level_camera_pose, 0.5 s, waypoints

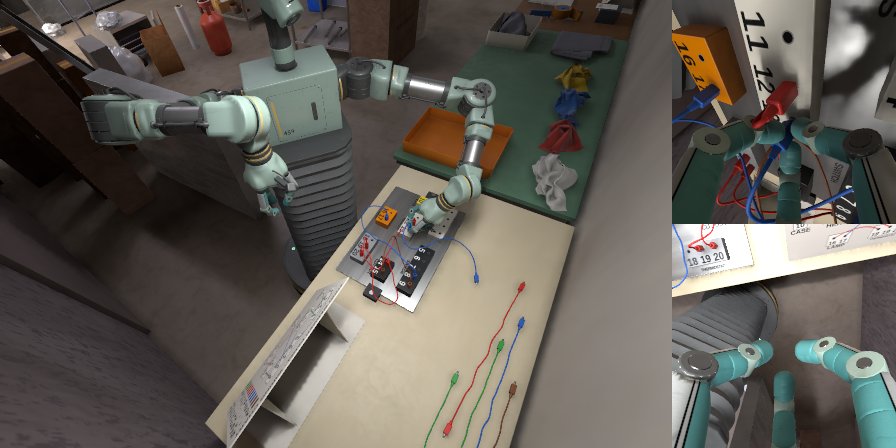R -199 545 475, 0 100 0, -96 0 -26, 23, tips 0 -19 146, 17 9 147, -17 10 147. L 175 881 613, -57 82 2, 82 57 -7, 9, tips 0 15 147, 10 -2 142, -12 0 143. Base. Camera 947, -8 80 59, 99 10 0
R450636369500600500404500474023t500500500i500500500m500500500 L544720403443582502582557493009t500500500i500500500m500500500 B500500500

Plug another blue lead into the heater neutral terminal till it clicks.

R451636369500600500404500474023 L544723404444582502582556492000i484505491m517503491
